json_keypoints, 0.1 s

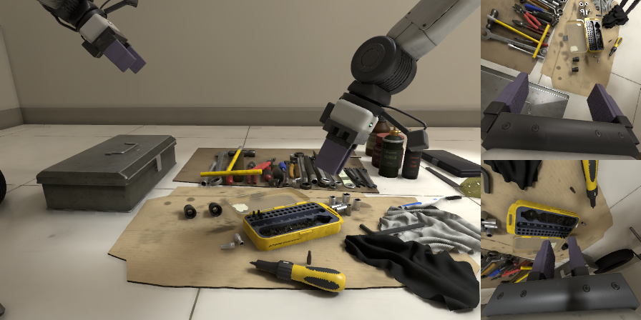R 119 -242 159, 6 40 -91, -72 65 24, 24. L 388 114 328, -8 -66 -75, -100 5 6, 94. Base. Camera -337 -18 322, 94 -14 -31, -15 -99 -1
{"right": {"points": [111.7, -290.4, 268.1, 134.6, -256.3, 153.2, 102.9, -227.7, 163.9]}, "left": {"points": [397.6, 192.8, 417.7, 331.5, 116.4, 331.3, 445.2, 110.6, 324.8]}, "base": [0.0, 0.0, 0.000]}

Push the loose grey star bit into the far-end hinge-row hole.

{"right": {"points": [99.7, -283.5, 254.5, 121.6, -241.8, 142.0, 81.7, -224.9, 149.0]}, "left": {"points": [397.8, 192.8, 417.7, 331.7, 116.4, 331.4, 445.4, 110.5, 324.8]}, "base": [-0.2, 0.0, 0.000]}
